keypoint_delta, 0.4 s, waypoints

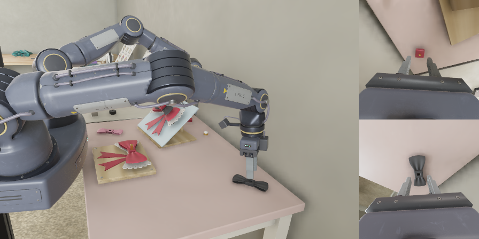R 241 419 678, 13 99 -6, 44 0 90, 42. L 73 413 1191, 1 99 14, -100 0 6, 42. Base. Camera 467, 2 36 93, 100 -5 0

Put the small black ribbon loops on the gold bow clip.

R500533499500500500500500500 L500500500 B500500500
